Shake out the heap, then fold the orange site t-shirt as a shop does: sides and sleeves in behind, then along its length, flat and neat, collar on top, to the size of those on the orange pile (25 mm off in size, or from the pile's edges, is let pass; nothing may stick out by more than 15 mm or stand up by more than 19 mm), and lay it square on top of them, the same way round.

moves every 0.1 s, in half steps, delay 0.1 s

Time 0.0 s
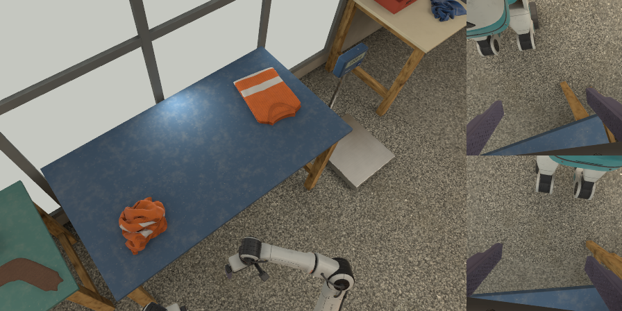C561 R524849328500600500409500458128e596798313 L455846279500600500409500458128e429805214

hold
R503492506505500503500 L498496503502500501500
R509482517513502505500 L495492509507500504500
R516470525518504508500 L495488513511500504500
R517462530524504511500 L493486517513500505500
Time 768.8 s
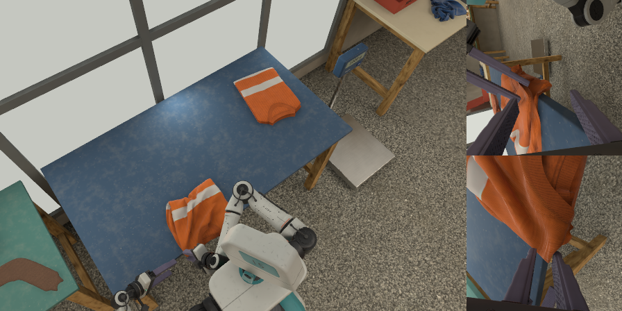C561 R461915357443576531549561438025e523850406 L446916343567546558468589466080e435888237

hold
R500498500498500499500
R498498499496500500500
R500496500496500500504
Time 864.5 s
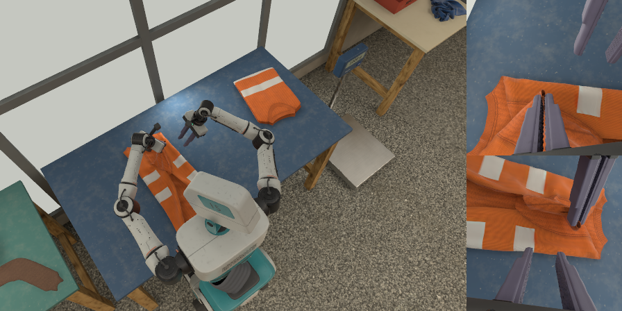C561 R449889491454588488440479577036e547855474 L424896490521587545585507447004e404849386

L495526497
L494526499
L492528498497498501500
L493528496
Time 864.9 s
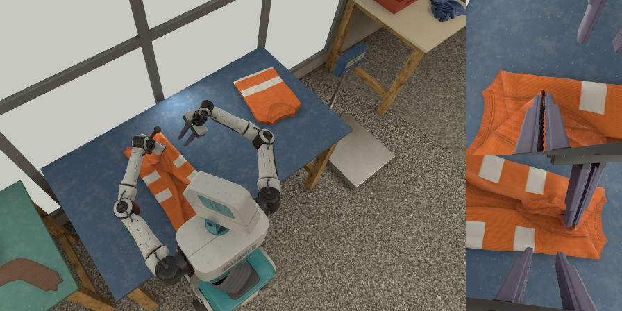C561 R449889491454588488440479577036e547855474 L423902490520587545585507448004e404852385

L495526497
L494526499499498502500
L497526498
L498524499
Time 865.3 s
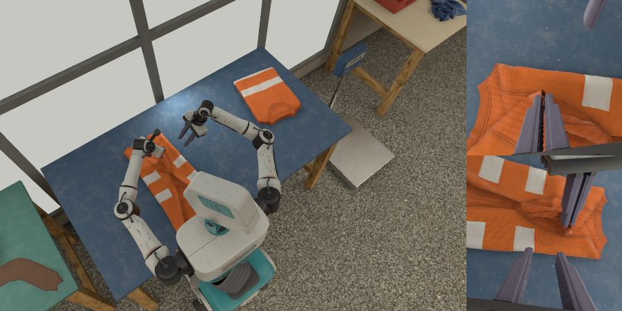C561 R449889491454588488440479577036e547855474 L422908489518588544586507450004e404854385

L497520501500498500500
L499518502
L500518500
L500516500
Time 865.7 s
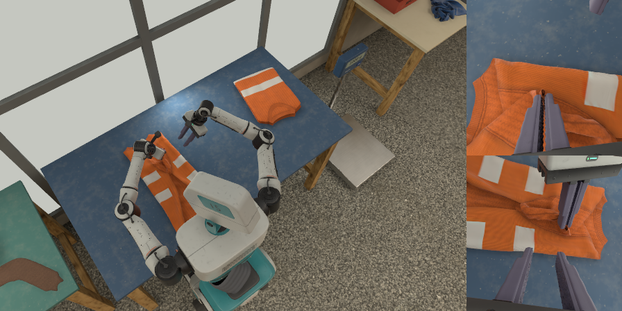C561 R449889491454588488440479577036e547855474 L421912489518588544586507450004e404856385

L500512500500498500500
L502510501
L502508501
hold
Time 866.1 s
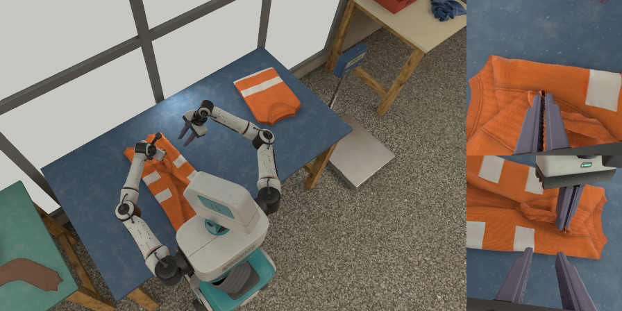C561 R449889491454588488440479577036e547855474 L421915489517588544587507451004e404858385

L500502500
hold
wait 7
L500494500
L500488500500498500500
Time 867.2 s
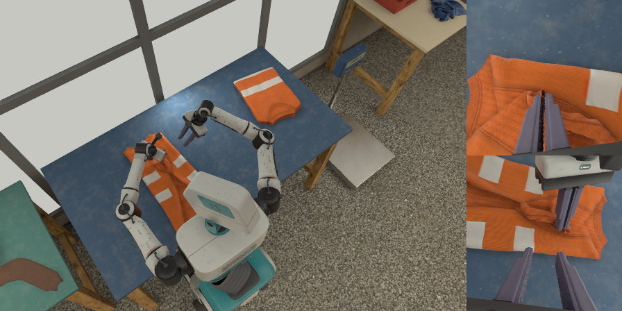C561 R449889491454588488440479577036e547855474 L422915489517588544587507451004e404858385

L500486500
L497486501500498500500
L497484501500496500500
L498482499
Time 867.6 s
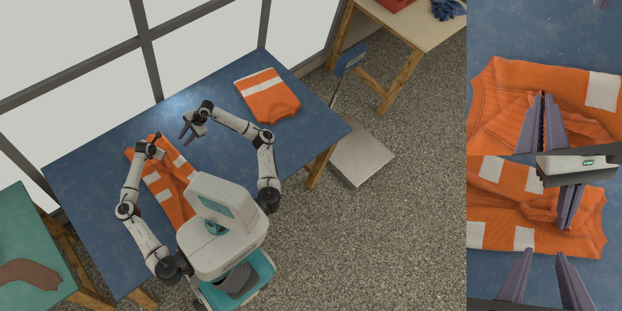C561 R449889491454588488440479577036e547855474 L421912489517588544588507453004e404856385

L499482497500498500500
L499480497500496500500
L497480498
L497478498500496500500
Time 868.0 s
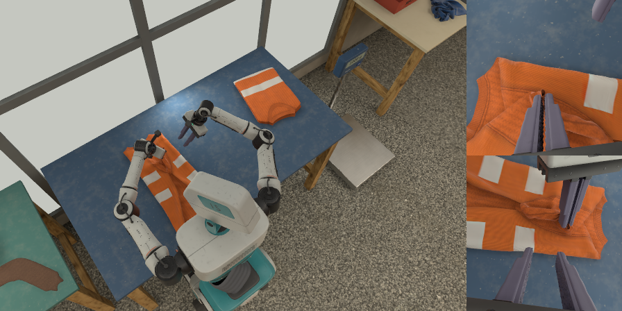C561 R449889491454588488440479577036e547855474 L421908489515588545589507455004e403854384

L497476496
L497476496498496499500
L497474496498496499500
L497474496501496498500
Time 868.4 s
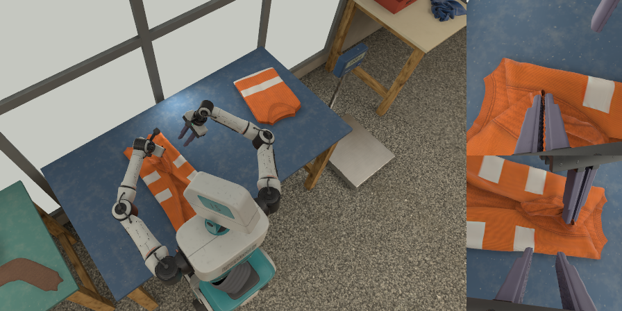C561 R449889491454588488440479577036e547855474 L420903488514588545590507458004e402851384

L494472494500494500500
L492470493500492500500
L489466491500490500500
L483464486500490500500
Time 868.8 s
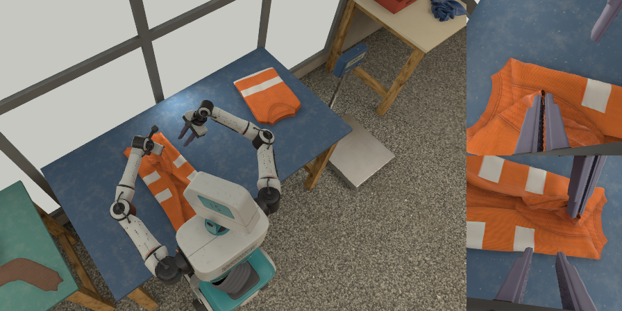C561 R449889491454588488440479577036e547855474 L419896487512588546592507462004e400847382

L478460483500490500500
L473458478500488500500
L470458476500486500500
L467460472500488500500
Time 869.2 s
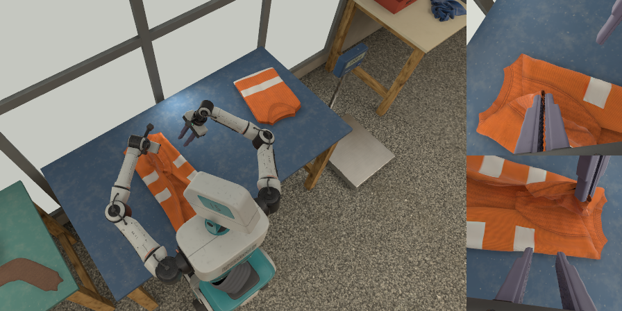C561 R449889491454588488440479577036e547855474 L414887483508588547595507471004e396843378

L466464472500488500500
L464468471498488499500
L464478471498486499500
L463482472498486499500
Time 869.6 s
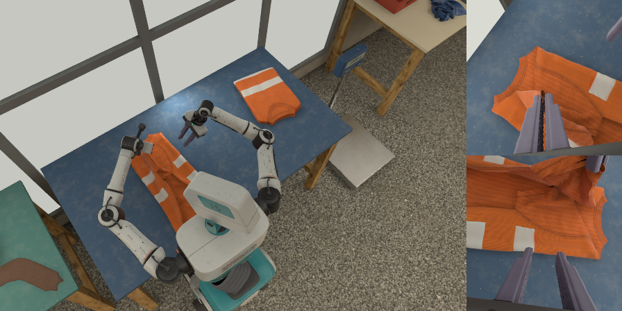C561 R449889491453588488440479577036e547855474 L406880476504588547598506480004e391840372

L462486470497488501500
L462488470497488501500
L459492468496486500500
L458492465495486502500
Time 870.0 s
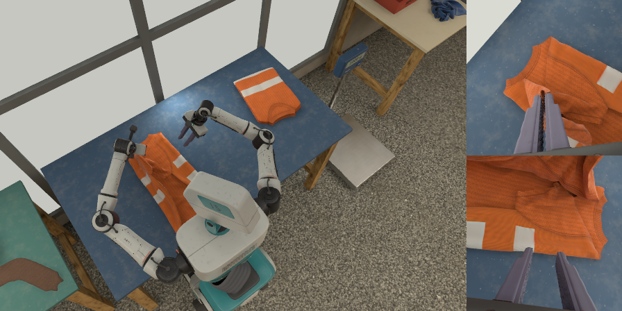C561 R449889491454588488440479577036e547855474 L397877470499589546599506490004e388838367

L458492465495486502500
L457494467496486500500
L459496468496486500500
L459498468496488500500
